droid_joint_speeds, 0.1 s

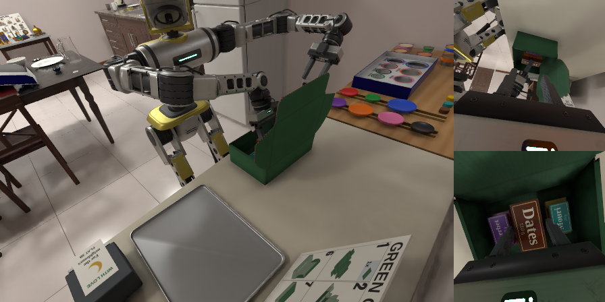R joints 95 -4 -107 90 -106 75 -80, 424 92 79, 34 0 -94, -2 -100 0, 66. L joints 90 81 -85 90 -45 87 -80, 404 339 218, 0 -71 -70, 100 -1 0, 50. Torso joints 364. Base. Camera 864 -435 604, -62 45 -64, 65 75 -10

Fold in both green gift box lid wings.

[0.25, 0.44, 0.31, 0.32, 0.37, 0.20, -0.05, 0.40, 0.00, -0.02, 0.00, -0.01, 0.00, 0.00, 0.01, 0.54, -0.001, 0.000, 0.000, 0.00]
